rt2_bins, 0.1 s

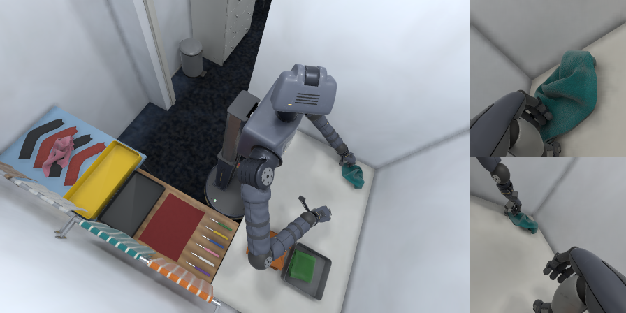R 482 -57 953, 17 20 -97, 64 72 26, 42, tips 15 18 124, 21 75 125, 4 75 125, -12 76 122, -28 78 109. L 587 413 799, 16 5 -99, -94 -31 -17, 36, tips 14 -21 124, 21 -72 125, 4 -72 125, -12 -73 122, -27 -75 109. Base. Camera 48 -497 2085, -10 38 -92, 85 51 12

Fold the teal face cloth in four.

0 128 128 128 128 128 128 143 128 128 128 128 128 128 128 128 128 128 128 128 128 128 128 129 129 128 129 127 130 174 128 124 128 128 130 128 128 131 128 128 131 128 128 131 128 128 128 128
